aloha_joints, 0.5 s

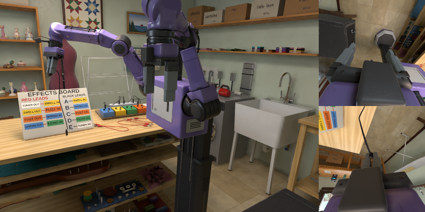R joints 148 -5 -42 62 75 -107 147, 578 -373 1284, 25 17 -95, -57 82 0, 11. L joints 170 -20 -47 93 59 -115 -7, 383 395 1303, 0 0 -100, 0 -100 0, 94. Torso joints 775. Base. Camera 660 859 1413, -50 -83 -26, -86 51 3
[2.962, -0.348, -0.815, 1.630, 1.035, -2.007, -0.116, 1.00, 2.584, -0.092, -0.727, 1.085, 1.304, -1.870, 2.568, 0.11, 0.775, 0.000, 0.000, 0.000]

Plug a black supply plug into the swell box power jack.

[2.961, -0.347, -0.815, 1.629, 1.035, -2.007, -0.116, 1.00, 2.584, -0.098, -0.730, 1.067, 1.299, -1.875, 2.637, 0.00, 0.775, 0.000, 0.000, 0.000]
